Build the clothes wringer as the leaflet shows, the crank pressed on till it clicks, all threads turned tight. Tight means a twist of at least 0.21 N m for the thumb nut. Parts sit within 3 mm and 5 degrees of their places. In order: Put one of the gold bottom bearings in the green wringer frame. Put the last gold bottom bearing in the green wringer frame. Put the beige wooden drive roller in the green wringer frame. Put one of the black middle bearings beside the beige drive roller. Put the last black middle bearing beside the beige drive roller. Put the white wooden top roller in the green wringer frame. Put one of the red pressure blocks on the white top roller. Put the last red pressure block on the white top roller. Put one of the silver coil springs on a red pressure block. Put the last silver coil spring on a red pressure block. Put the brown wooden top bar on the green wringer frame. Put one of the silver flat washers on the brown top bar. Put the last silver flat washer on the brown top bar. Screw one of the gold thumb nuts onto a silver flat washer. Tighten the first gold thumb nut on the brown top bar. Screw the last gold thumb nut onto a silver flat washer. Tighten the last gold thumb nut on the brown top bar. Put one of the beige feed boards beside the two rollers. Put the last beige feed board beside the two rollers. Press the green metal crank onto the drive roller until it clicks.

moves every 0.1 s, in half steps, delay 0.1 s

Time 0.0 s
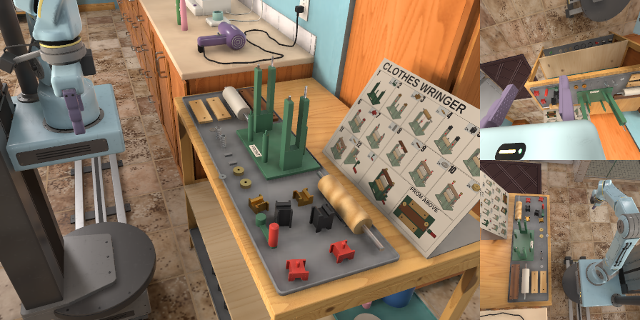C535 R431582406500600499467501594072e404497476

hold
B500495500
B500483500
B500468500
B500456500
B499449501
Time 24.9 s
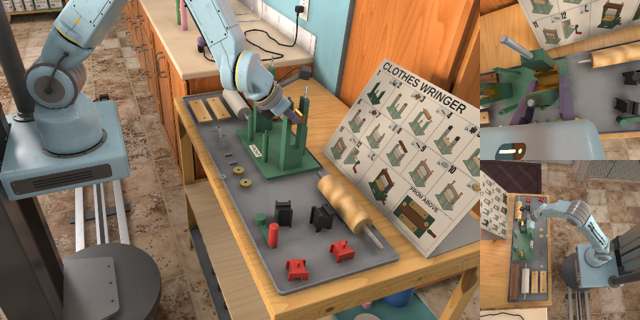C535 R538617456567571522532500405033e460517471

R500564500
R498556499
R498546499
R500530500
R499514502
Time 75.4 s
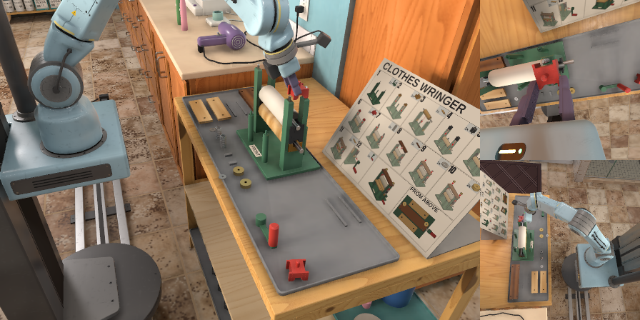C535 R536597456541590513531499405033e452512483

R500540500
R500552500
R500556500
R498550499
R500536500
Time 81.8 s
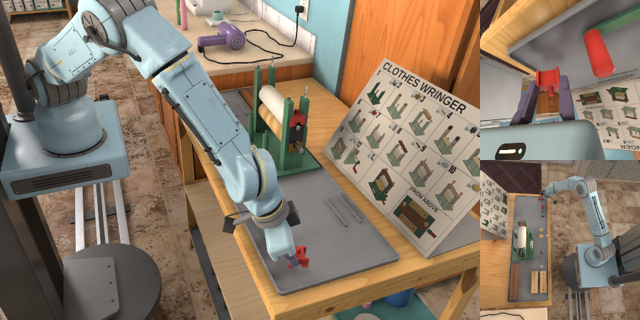C535 R529643383543590501494501600033e456541408

R493420575500494500500
R494420580500494500500
R494422580502494501500
R492422579502494501500
R492422579500494500500
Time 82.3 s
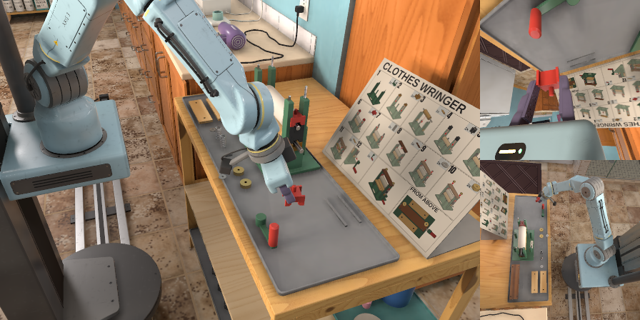C535 R527621404543590504489501599033e450522424

R494422580500494500500
R494422580502494501500
R492422579502494501500
R492422579500494500500
R494422580500494500500
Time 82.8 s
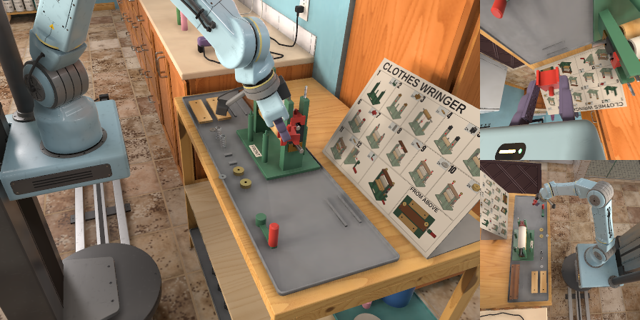C535 R525599426542590506484500599033e440508442

R494424580500494500500
R493436582500494500500
R491452588500494500500
R493474596500494500500
R493492604500494500500
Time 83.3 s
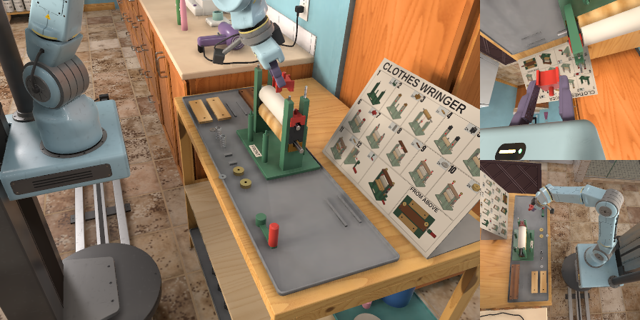C535 R523582449542590509479501598033e430500456

R491508605500494500500
R489514609502494501500
R488516610502494501500
R490516611500494500500
R490516611500494500500
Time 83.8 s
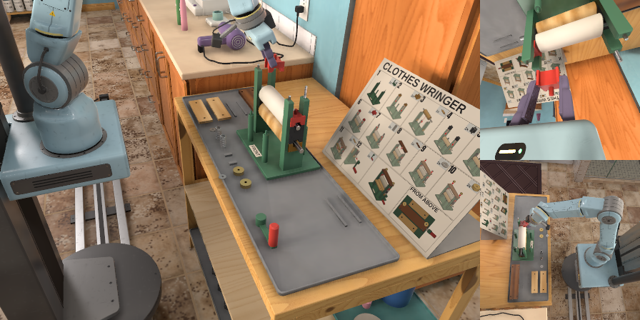C535 R520585478541590511473500596033e428499466

R490518611500494500500
R491516605500494500500
R490516600500494500500
R493510575
R496506545501498498500
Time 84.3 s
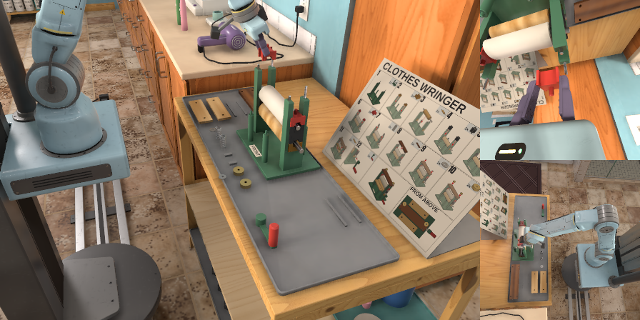C535 R518589507541590513468500595033e431500477

R498504521
R498502506500498500500
hold
hold
R500508500
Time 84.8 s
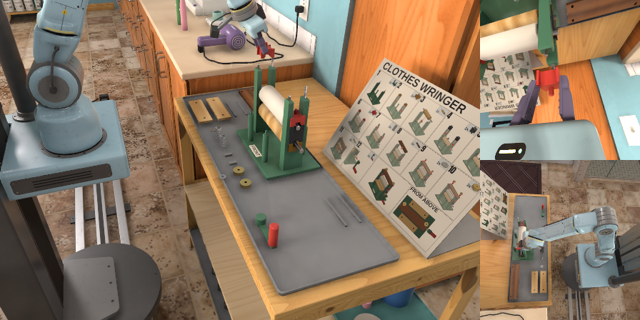C535 R517590511541590514467500594033e432501479

R500520500497498501500
R502534501
R502540501
R501536498
R499532497
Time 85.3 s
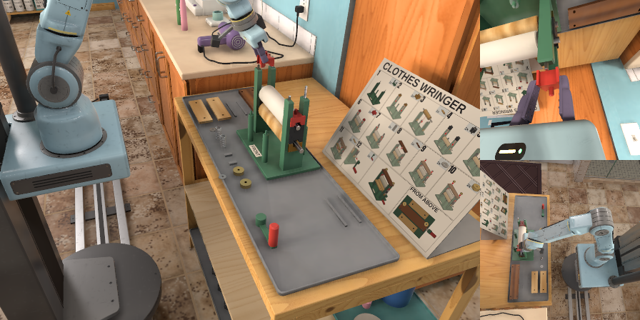C535 R518597511541590513466501594033e435502481

R498540499
R500554500
R500558500
R499552502
R500534500
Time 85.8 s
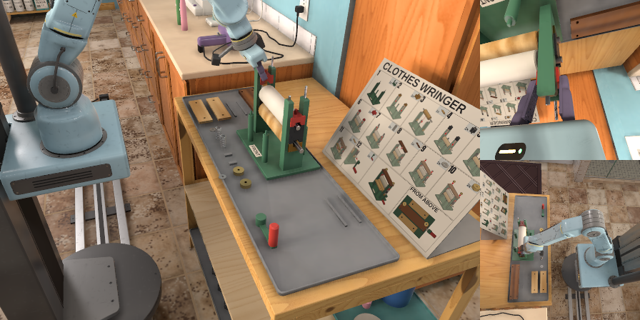C535 R518610511541590514466501594033e442506483

R500518500
R500506500
hold
hold
R500500500500500500510
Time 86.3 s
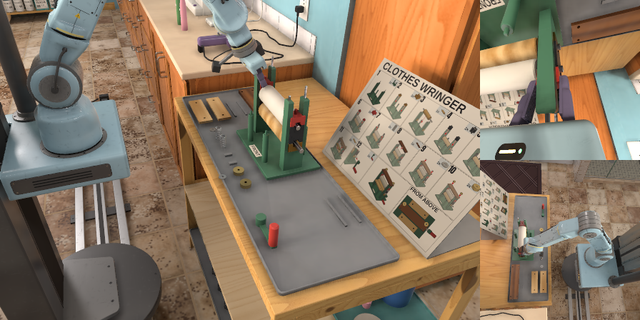C535 R518614511541590513466501594033e445508485

R500500500500500500509
hold
hold
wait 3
R497496501
R492486502
